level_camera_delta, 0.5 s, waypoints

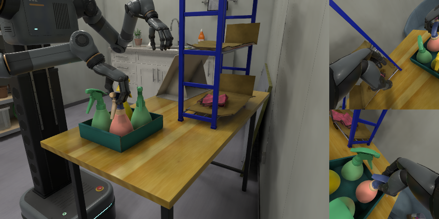R -165 241 791, 2 100 0, 98 -2 -20, 11, tips 17 30 123, 24 58 125, 6 56 125, -13 52 121. L -29 88 1115, 4 100 -4, -66 6 75, 52, tips 17 -13 123, 27 -81 124, 6 -81 124, -16 -81 121. Base. Camera 413, 0 34 94, 100 1 0

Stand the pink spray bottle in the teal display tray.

R500502500499499500490t503535484i498479491m500489495r500494497 L500500500500500500501t500500500i500501500m500500500r500500500 B500500500
